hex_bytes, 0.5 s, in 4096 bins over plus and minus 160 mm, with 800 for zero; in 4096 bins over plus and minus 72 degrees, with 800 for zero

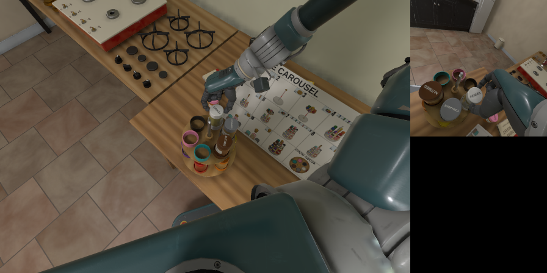R 33 487 310, -3 98 -20, -99 -1 14, 26, tips 16 18 124, 16 74 125, 7 45 62, -10 43 56, -22 41 51. Base. Head -17 66. Camera 732, 0 91 41, 100 0 0

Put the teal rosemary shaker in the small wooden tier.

8347F970D7FD800806A077F97B38017FF8568008007E88858067E686C7F87E8842800800800800800
